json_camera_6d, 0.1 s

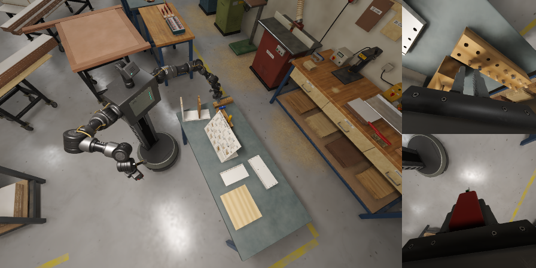R -403 259 1071, -4 46 89, 71 64 -30, 42. L 200 -364 1898, 21 66 72, 70 -62 36, 18. Base. Camera 1575, 4 -48 -88
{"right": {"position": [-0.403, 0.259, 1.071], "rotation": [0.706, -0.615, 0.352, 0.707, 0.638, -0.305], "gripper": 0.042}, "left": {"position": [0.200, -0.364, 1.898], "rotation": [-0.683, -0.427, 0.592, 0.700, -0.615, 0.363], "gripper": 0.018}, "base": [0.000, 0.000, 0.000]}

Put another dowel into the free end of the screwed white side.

{"right": {"position": [-0.403, 0.259, 1.070], "rotation": [0.706, -0.615, 0.352, 0.707, 0.638, -0.305], "gripper": 0.032}, "left": {"position": [0.199, -0.356, 1.911], "rotation": [-0.683, -0.427, 0.592, 0.699, -0.616, 0.363], "gripper": 0.018}, "base": [0.000, 0.000, 0.000]}
